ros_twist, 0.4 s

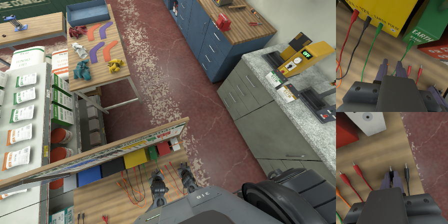R 97 -103 16, 35 -5 -93, -15 -99 0, 12. L 132 114 86, 35 10 -93, 29 -96 0, 26. Base. Camera 213 -19 1061, 34 -12 -93, -33 -94 0

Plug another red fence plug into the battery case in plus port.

right_twist: {linear: {x: -0.002, y: 0.002, z: 0.020}, angular: {x: 0.00, y: 0.00, z: 0.00}}
right_gripper: {position: 0.000}
left_twist: {linear: {x: 0.000, y: 0.000, z: 0.000}, angular: {x: 0.00, y: 0.00, z: 0.00}}
left_gripper: {position: 0.026}
cmd_vel: {linear: {x: 0.000, y: 0.000}, angular: {z: 0.000}}
